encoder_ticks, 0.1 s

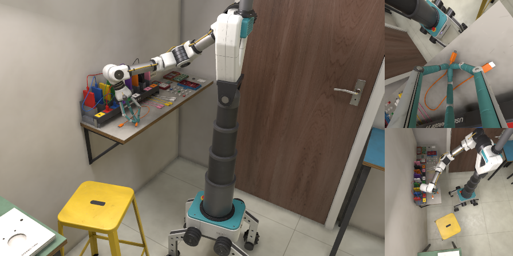R joints 49 8 -68 68 60 -105 45, 498 -27 838, -36 -11 -93, 91 15 -38, 1, tips 0 -6 200, 6 5 200, -2 6 199. Torso joints 519. Base. Camera -279 1321 1737, 27 -81 -52, -94 -34 4
2605,2137,1277,2826,2736,855,2560,1,0,-6,200,6,5,200,-2,6,199,519,0,0,2048

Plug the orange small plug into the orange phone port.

2610,2126,1280,2798,2743,850,2563,0,0,-8,198,7,4,198,-6,4,198,519,0,0,2048
